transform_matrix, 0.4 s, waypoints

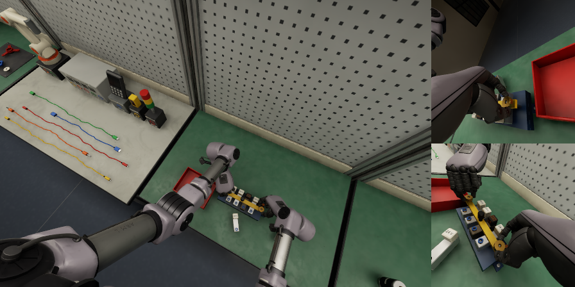R 416 -103 907, -21 20 -96, 82 57 -6, 10, tips 15 28 124, 22 62 125, 5 43 72, -11 40 64, -27 38 57. L 412 87 909, 7 -23 -97, 86 51 -6, 9, tips 13 -29 124, 22 -63 125, 5 -44 72, -11 -40 64, -27 -38 58. Base. Camera 215 29 1806, 39 21 -90, 47 -88 0
right matrix: -0.529 0.822 -0.211 0.416 0.799 0.566 0.203 -0.103 0.287 -0.061 -0.956 0.907; gripper: 0.010; thumb: 0.015 0.028 0.124; index: 0.022 0.062 0.125; middle: 0.005 0.043 0.072; ring: -0.011 0.040 0.064; little: -0.027 0.038 0.057
left matrix: -0.505 0.860 0.069 0.412 0.831 0.506 -0.231 0.087 -0.234 -0.060 -0.970 0.909; gripper: 0.009; thumb: 0.013 -0.029 0.124; index: 0.022 -0.063 0.125; middle: 0.005 -0.044 0.072; ring: -0.011 -0.040 0.064; little: -0.027 -0.038 0.058
base: 0.000 0.000 0.000

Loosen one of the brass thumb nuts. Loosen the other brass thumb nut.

right matrix: -0.993 0.102 -0.064 0.417 0.103 0.995 -0.007 -0.098 0.063 -0.014 -0.998 0.909; gripper: 0.000; thumb: 0.017 0.044 0.119; index: 0.021 0.049 0.121; middle: 0.005 0.043 0.067; ring: -0.011 0.040 0.059; little: -0.027 0.038 0.055
left matrix: -0.986 0.164 0.006 0.415 0.164 0.986 -0.010 0.087 -0.008 -0.009 -1.000 0.909; gripper: 0.000; thumb: 0.017 -0.045 0.120; index: 0.021 -0.048 0.120; middle: 0.005 -0.044 0.067; ring: -0.011 -0.040 0.059; little: -0.027 -0.038 0.055
